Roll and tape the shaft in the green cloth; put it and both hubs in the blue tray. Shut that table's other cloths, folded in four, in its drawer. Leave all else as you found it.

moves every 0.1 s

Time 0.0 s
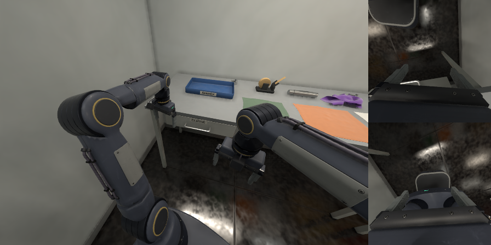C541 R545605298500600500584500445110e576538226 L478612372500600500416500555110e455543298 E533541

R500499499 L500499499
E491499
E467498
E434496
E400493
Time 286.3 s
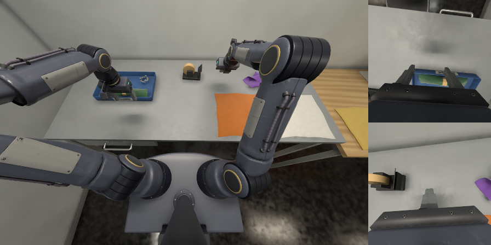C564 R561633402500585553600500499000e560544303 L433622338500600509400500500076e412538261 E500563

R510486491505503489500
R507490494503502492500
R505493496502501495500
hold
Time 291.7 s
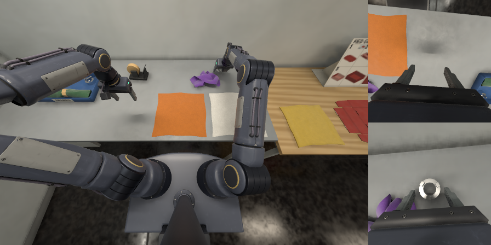C564 R568655429499587549600500502076e563575327 L433622338500600509400500500076e412538261 E500563

R500507504
hold
hold
R501499499
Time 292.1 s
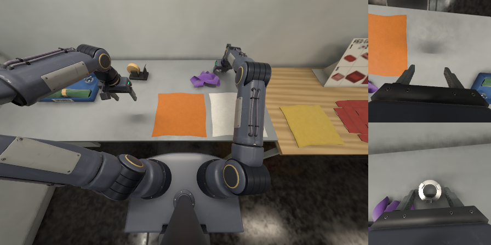C564 R568657430499587549600500502076e562578328 L433622338500600509400500500076e412538261 E500563

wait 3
R500499499500500500460
R500499499500500500460
R500499499500500500460
hold
R500499499500500500460
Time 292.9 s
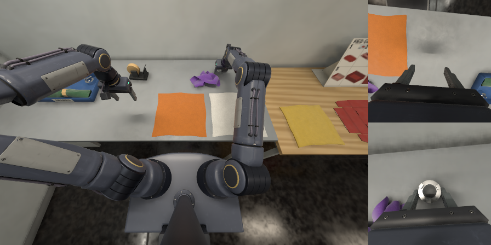C564 R568657430499587549600500502055e562578328 L433622338500600509400500500076e412538261 E500563

R500499499500500500460
R500499499500500500490
R500499499500500500490
R500499499500500500490
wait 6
R501499498
hold
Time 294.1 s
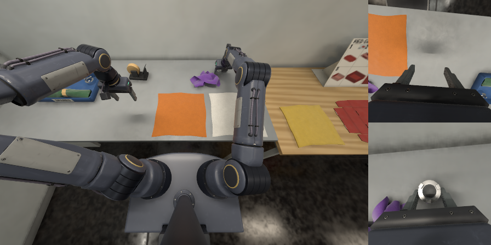C564 R568657430499588548600500502055e562578328 L433622338500600509400500500076e412538261 E500563

hold
hold
R500495499
R500490498
R500481498
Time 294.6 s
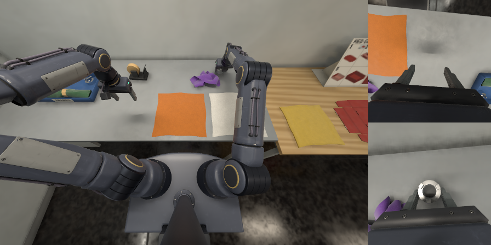C564 R568655430499588548600500502055e562577328 L433622338500600509400500500076e412538261 E500563

R500477497
R498473496
R494474493
R487477490500497500500
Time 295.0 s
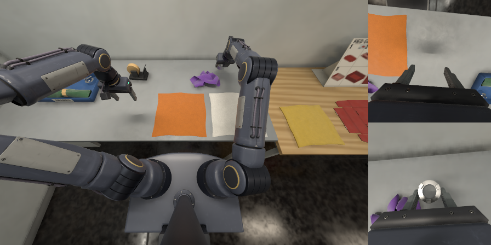C564 R566645428499588548600500502055e562571325 L433622338500600509400500500076e412538261 E500563

R480481486500494500500
R470484482500492500500
R462486478500491500500
R458489477500491500500
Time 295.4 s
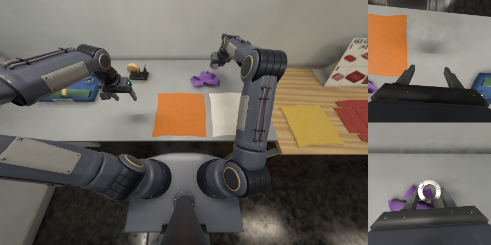C564 R553639421494587548599500514055e559561319 L433622338500600509400500500076e412538261 E500563

R458489476500490500500
R458490476500490500500
R458489476500491501500
R457490476500491501500
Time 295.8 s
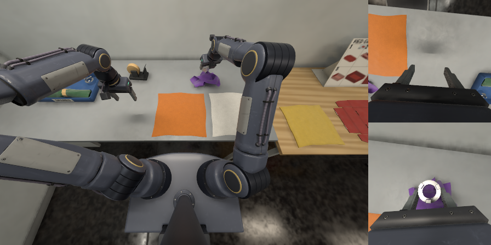C564 R535635411487587547596500527055e555553313 L433622338500600509400500500076e412538261 E500563

R460489477500491500500
R464491479500491500500
R473492483500493500500
R482495488500496500500
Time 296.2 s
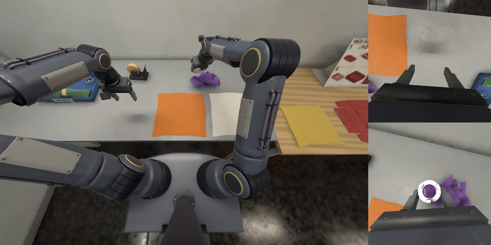C564 R521632403482587545593500538055e552548308 L433622338500600509400500500076e412538261 E500563

R489496493500498500500
R495498496
R499499498500499501500
hold
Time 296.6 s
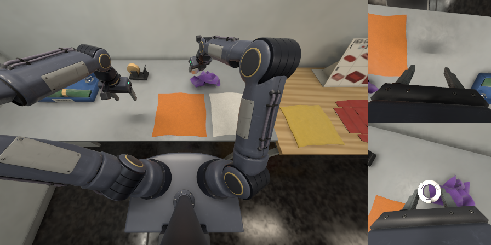C564 R519631402481587545592500539055e551547307 L433622338500600509400500500076e412538261 E500563

R501499499500500500500
hold
hold
hold
B500504500
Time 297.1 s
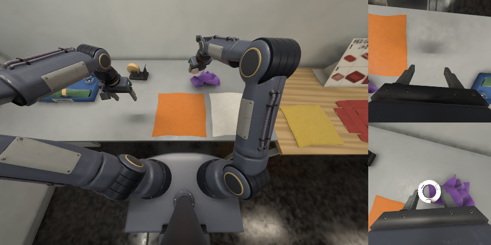C564 R519631402481587545592500539055e551548307 L433622338500600509400500500076e412538261 E500563

B500511500
B500520500
B500529500
B500537501
